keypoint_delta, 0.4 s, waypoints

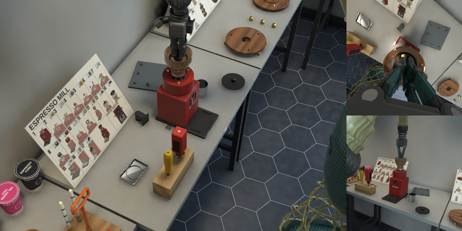R 14 1102 1274, -1 100 1, 20 -1 98, 6. Base. Camera 1452, 0 75 66, 100 0 0

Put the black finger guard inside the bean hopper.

R500502500500500505500500493 B500500500
